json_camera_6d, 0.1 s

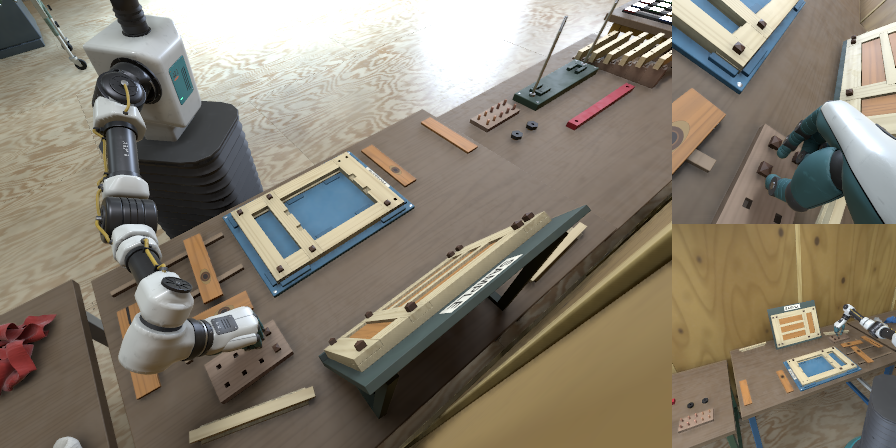R -185 236 687, 6 61 79, 81 -49 32, 11, tips 15 29 125, 15 64 126, 7 44 74, -10 40 66, -21 39 60. Base. Camera 1560, -6 -61 -79
{"arm": {"position": [-0.185, 0.236, 0.687], "rotation": [-0.578, -0.621, 0.529, 0.814, -0.486, 0.319], "gripper": 0.011, "thumb": [0.015, 0.029, 0.125], "index": [0.015, 0.064, 0.126], "middle": [0.007, 0.044, 0.074], "ring": [-0.010, 0.040, 0.066], "little": [-0.021, 0.039, 0.060]}, "base": [0.000, 0.000, 0.000]}

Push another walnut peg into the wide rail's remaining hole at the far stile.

{"arm": {"position": [-0.184, 0.239, 0.691], "rotation": [-0.578, -0.621, 0.529, 0.814, -0.486, 0.318], "gripper": 0.011, "thumb": [0.015, 0.028, 0.125], "index": [0.015, 0.064, 0.126], "middle": [0.007, 0.044, 0.074], "ring": [-0.010, 0.040, 0.066], "little": [-0.021, 0.039, 0.060]}, "base": [0.000, 0.000, 0.000]}
